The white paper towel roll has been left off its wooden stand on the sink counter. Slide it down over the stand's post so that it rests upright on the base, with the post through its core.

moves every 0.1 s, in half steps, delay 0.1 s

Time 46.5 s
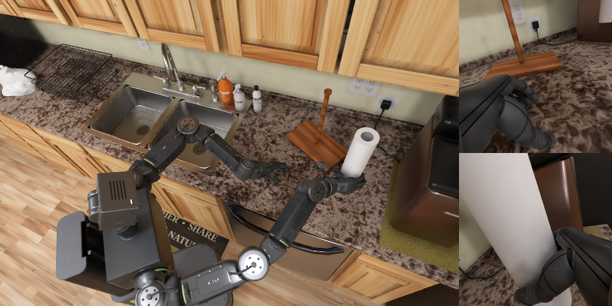C555 R581724376542549576589495454060t513502604i518575605m504574605r490575602l477570592e489719301 L523762396547585476436514424055t513495605i518427606m503427605r489426602l477425592e428716435

L513486523492496491500t500510500i500491500m500491500r500491500l500492497
L523474544487492482500t500514499i500489500m500486500r500486500l500490495
L532466560483488478500t500512498i500491499m500487500l500492496
L542460576477486472500i500493498r500493500l500494497
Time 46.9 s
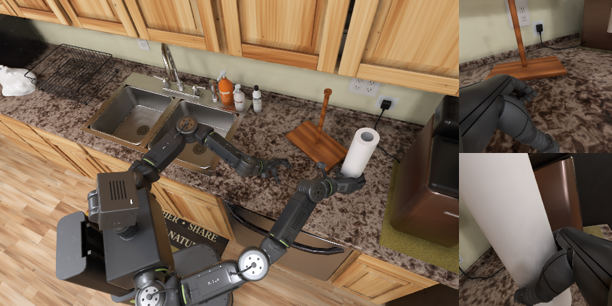C555 R581724376542549576589495454060t513502604i518575605m504574605r490575602l477570592e489719300 L527758402554579473440514421080t513507604i518415606m503414605r489413602l477417588e426718437

L550458585475484469500r500496500
L551462589473484465500
L552468588473482465500e501528499
L552476588473482465500e507530493
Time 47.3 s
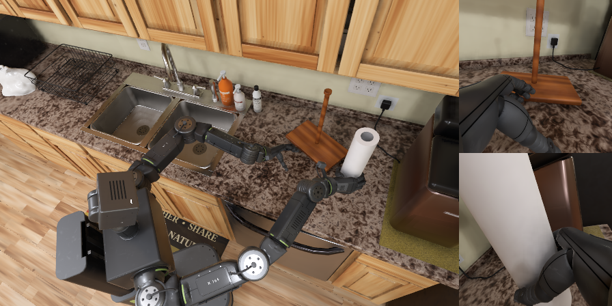C555 R581724376542549576589495454060t513502604i518575605m504574605r490575602l477570592e489719300 L537751416570563467450511414080t513510603i518411604m503410605r489409602l477412586e424722439

L552480588472482463500e513534488
L554482586472482463500e521538481
L554484586473482465500
L552488575473484468500
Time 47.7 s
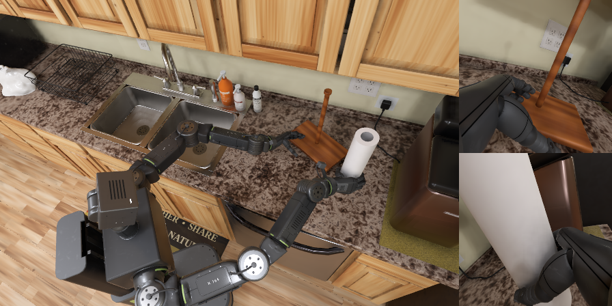C555 R581725376542549576589495454060t513502604i518575605m504574605r490575602l477570592e489719300 L547747431585542467461506408080t513510603i518411604m503410605r489409602l477412586e426727436

L548492559476486470500
L542498537483488478500e543544453
L540502518489492485500e547538447
L540508499e550530442
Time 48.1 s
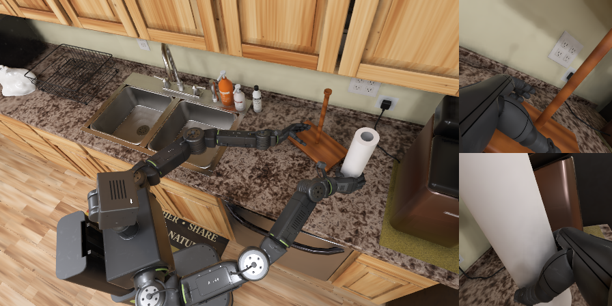C555 R581725376542549576589495454060t513502604i518575605m504574605r490575602l477570592e489719300 L555746439591526469467500405080t513510603i518411604m503410605r489409602l477412586e433734430

L542510486
L541512477499498499500
L538512474
L534512475
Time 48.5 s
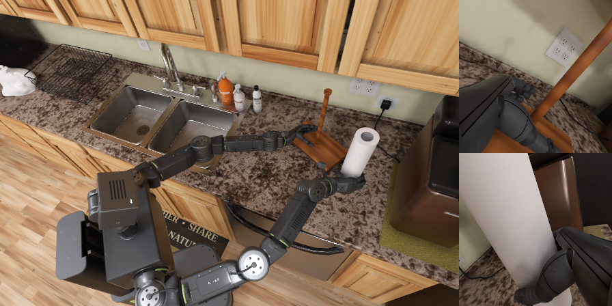C555 R581725376542549576589495454060t513502604i518575605m504574605r490575602l477570592e489719300 L563748436592524469468500405080t513510603i518411604m503410605r489409602l477412586e440736420

L528510477
L516506482
hold
hold
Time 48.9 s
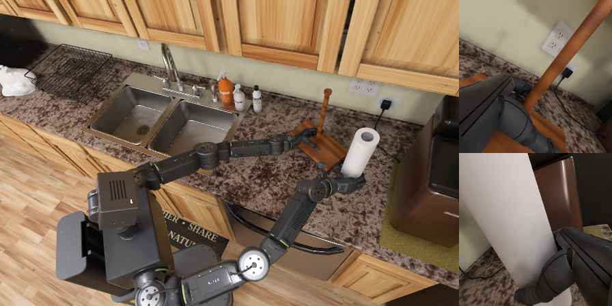C555 R581725376542549576589495454060t513502604i518575605m504574605r490575602l477570592e489719300 L568750433592524469468500405080t513510603i518411604m503410605r489409602l477412586e446735412

hold
hold
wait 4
L492498500
hold
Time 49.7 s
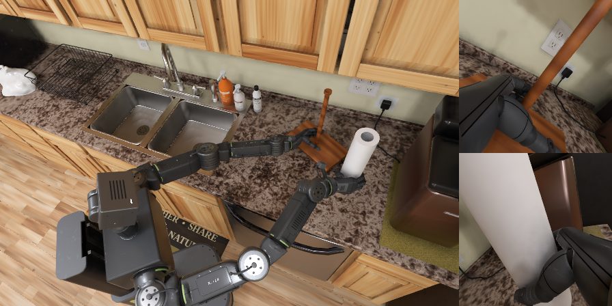C555 R581725376542549576589495454060t513502604i518575605m504574605r490575602l477570592e489719300 L568749433592524469469500405080t513510603i518411604m503410605r489409602l477412586e446735412

hold
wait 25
L497500494
L501500489
L501500480
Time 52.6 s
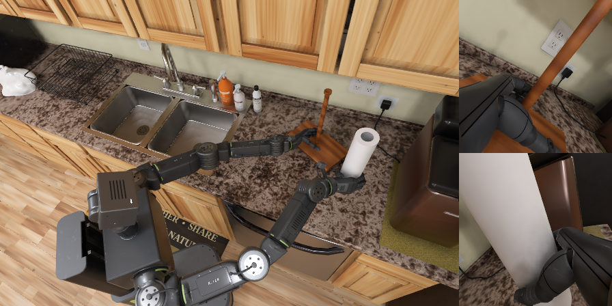C555 R581725376542549576589495454060t513502604i518575605m504574605r490575602l477570592e489719300 L568750433592524469468500405080t513510603i518411604m503410605r489409602l477412586e446735412

L495500477500502500500
L488500475500504500500
L484498474500508500500i500501501
L477498469500514500500
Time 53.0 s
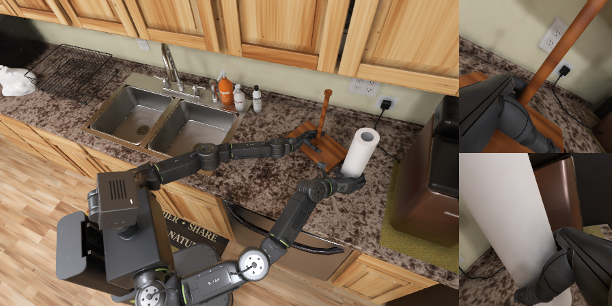C555 R581725376542549576589495454060t513502604i518575605m504574605r490575602l477570592e489719300 L568750429592524468467500405080t513510603i518409603m503410605r489409602l477412586e445736414

L473498465500518500500i500503501
L469498463501522499500i500504501
L469498463500522500500
L473500468500520500500
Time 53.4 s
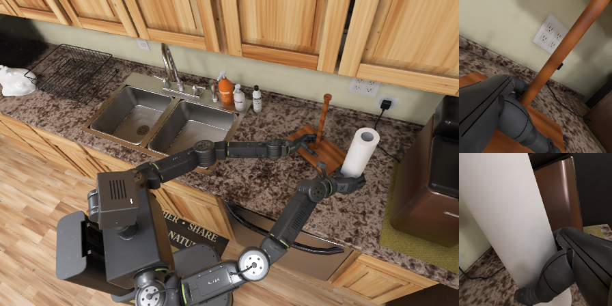C555 R581725376542549576589495454060t513502604i518575605m504574605r490575602l477570592e489719300 L564750423588524459458500409080t513511603i518411604m503410605r489409602l477412586e439738421

L477500475500516500500i500502501
L485500484
Li499504501
L494498497500502500500i499504501
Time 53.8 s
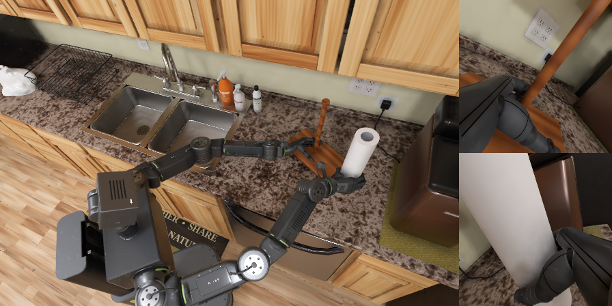C555 R581725376542549576589495454060t513502604i518575605m504574605r490575602l477570592e489719300 L561750419584524452450500413080t513510603i518411604m503410605r489409602l477412586e437738423

Li499504501
Li500504501
Li500504501
Li500504501
Li500504501
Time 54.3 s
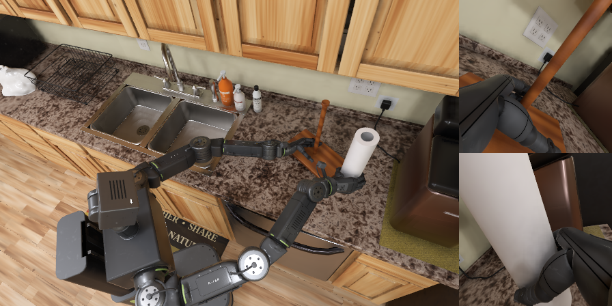C555 R581725376542549576589495454060t513502604i518575605m504574605r490575602l477570592e489719300 L561750419584524451450500414080t513510603i517416605m503410605r489409602l477412586e437738424

L497498500i500504501
Li500504501
L499498499
Li500503501
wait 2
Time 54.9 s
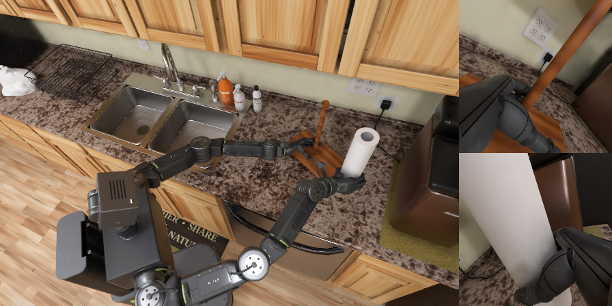C555 R581725376542549576589495454060t513502604i518575605m504574605r490575602l477570592e489719300 L561750419584524451450500414080t513510603i517420606m503410605r489409602l477412586e437738423

hold
Li500501500
Li501500500
Li501499499
Li501498499
Li500494499
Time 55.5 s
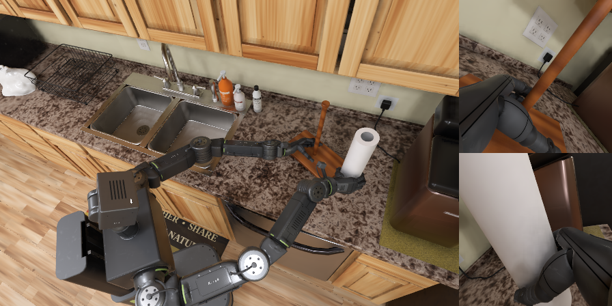C555 R581725376542549576589495454060t513502604i518575605m504574605r490575602l477570592e489719300 L561750419584524451450500414080t513510603i518420606m503410605r489409602l477412586e437738423

Li500492499
Li500493499
hold
hold
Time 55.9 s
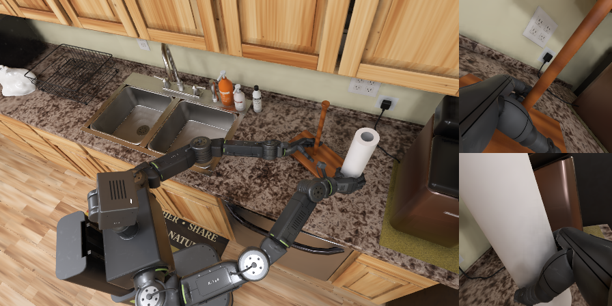C555 R581725376542549576589495454060t513502604i518575605m504574605r490575602l477570592e489719300 L561750419584524451450500414080t513510603i518412604m503410605r489409602l477412586e437738423

L489502488e501498501
L481504474501502501500e491502508
L472506458503502503500e487508512
L466506445504504504500
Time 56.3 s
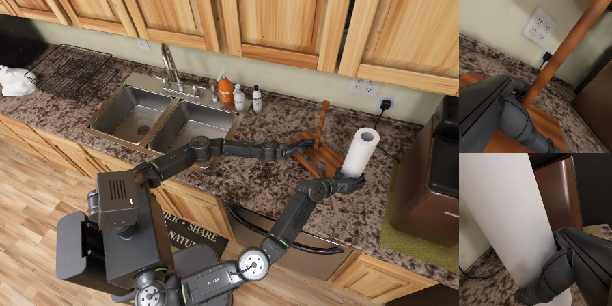C555 R581725376542549576589495454060t513502604i518575605m504574605r490575602l477570592e489719300 L559750415583525451449500414080t513510603i518409603m503410605r489409602l477412586e436738425

L459504434503504506500i499502501
L457500428504504507500
L457500426504506507500i499503501
L457498426505506506500i499504501
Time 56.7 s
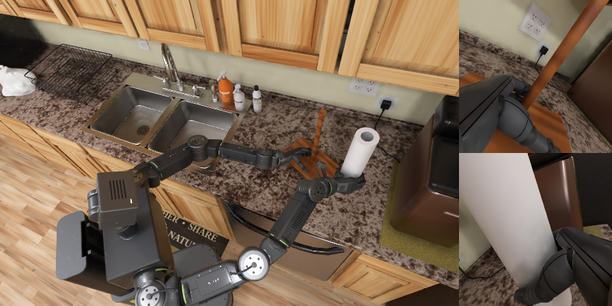C555 R581725376542549576589495454060t513502604i518575605m504574605r490575602l477570592e489719300 L552751404581530450448500415080t513511603i518409603m503410605r489409602l477412586e433740428

L457498426505506506500i500504501e497496506
L457498428504504507500i500503501
L457498428504504507500
L458498430504504507500
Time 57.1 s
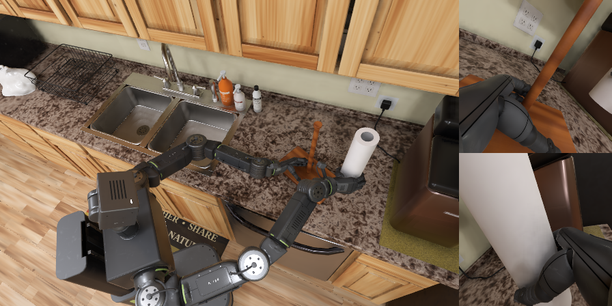C555 R581725376542549576589495454060t513502604i518575605m504574605r490575602l477570592e489719300 L545751391579534449446500416080t513511603i517410604m503410605r489409602l477412586e432740429

L465498440504506504500i500503501
L473498452503504503500
L483498472
hold
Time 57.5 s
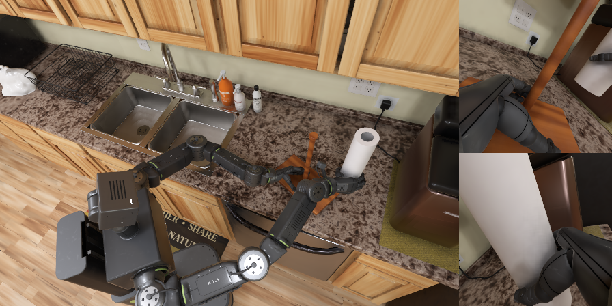C555 R581725376542549576589495454060t513502604i518575605m504574605r490575602l477570592e489719300 L541751382577537448444500417080t513510603i517411604m503410605r489409602l477412586e432741428

Li500503501
Li500504501
hold
Li500504501
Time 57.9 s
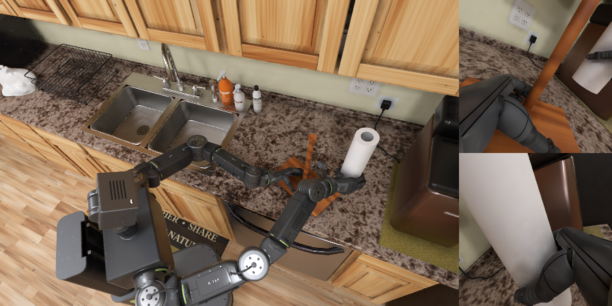C555 R581725376542549576589495454060t513502604i518575605m504574605r490575602l477570592e489719300 L541751382577537448444500417080t513510603i517414605m503410605r489409602l477412586e432741428

Li501503501
Li501504501
hold
Li500504501
hold
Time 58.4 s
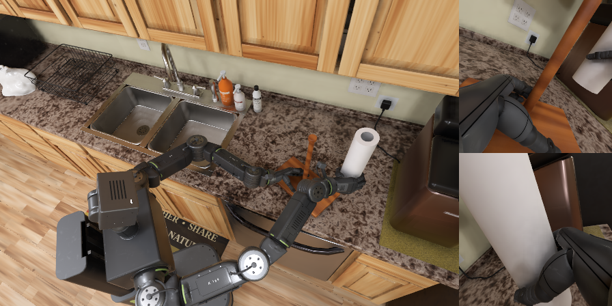C555 R581725376542549576589495454060t513502604i518575605m504574605r490575602l477570592e489719300 L541751382577537448444500417080t513510603i518417606m503410605r489409602l477412586e432741428

Li500503501
hold
Li499503500
hold
hold
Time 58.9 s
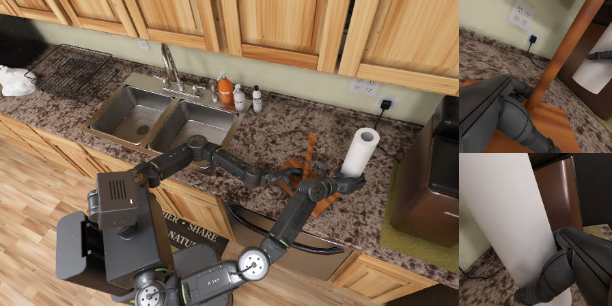C555 R581725376542549576589495454060t513502604i518575605m504574605r490575602l477570592e489719300 L541751382577537448444500417080t513510603i517420606m503410605r489409602l477412586e432741428

Li500502501
Li500501501
hold
Li500501500
hold
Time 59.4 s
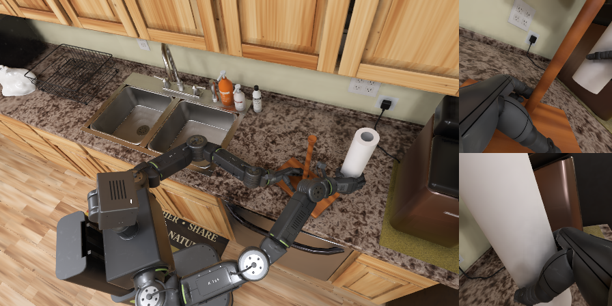C555 R581725376542549576589495454060t513502604i518575605m504574605r490575602l477570592e489719300 L541751382577537448444500417080t513510603i517420606m503410605r489409602l477412586e432741428

Li500500499
Li500499500
Li500494499
Li501492499
Li500493498
hold
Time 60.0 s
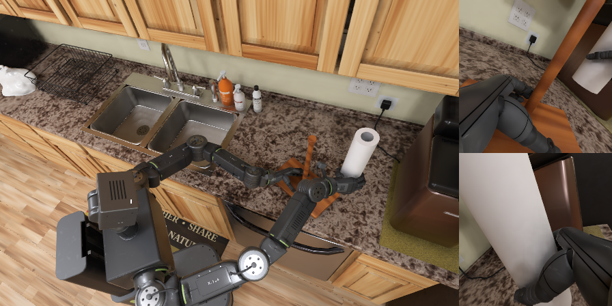C555 R581725376542549576589495454060t513502604i518575605m504574605r490575602l477570592e489719300 L541751382577537448444500417080t513510603i518413605m503410605r489409602l477412586e432741428

Li500498499
hold
hold
hold
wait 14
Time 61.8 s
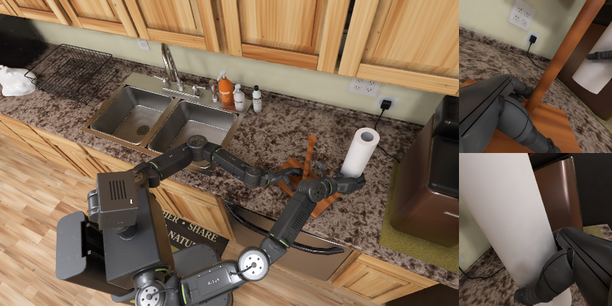C555 R581725376542549576589495454060t513502604i518575605m504574605r490575602l477570592e489719300 L541751382577537448444500417080t513510603i517414605m503410605r489409602l477412586e432741428

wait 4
R487486498500498500500 L488496511
R478468493e507486481 L476492521
R462442488501494499500e511468455 L464488535501498501500e472486531
R448422485500492497500e511458441 L455482543503496503500
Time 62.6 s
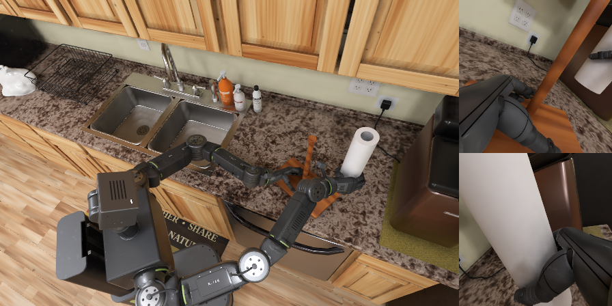C555 R579722376541549577589495455060t513502604i518575605m504574605r490575602l477570592e490717297 L539751384577537448444500417080t513510603i517414605m503410605r489409602l477412586e429740431

R437404481501488499500 L444472554504490504500
R429392478500488500500 L435466562508486506500
R426382478500486500500 L426460570510482508500
R425382479500486497500 L424458574511480509500
